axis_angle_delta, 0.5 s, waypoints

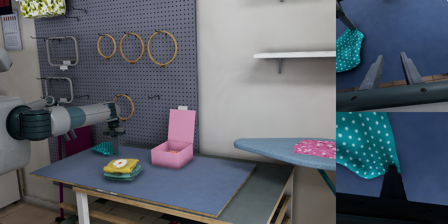R 782 -20 26, 3 1 -100, 35 -94 0, 0. L 622 179 140, -1 -57 -82, -100 1 0, 42. Base. Camera -732 -1299 657, 84 50 -20, 50 -86 -4

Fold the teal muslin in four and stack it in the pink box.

right position: -0.2 -0.2 0.5; rotation: -0.60 0.80 0.03 1.5; gripper: 0.0
left position: 0.0 0.0 0.0
base: 0.0 0.0 0.0
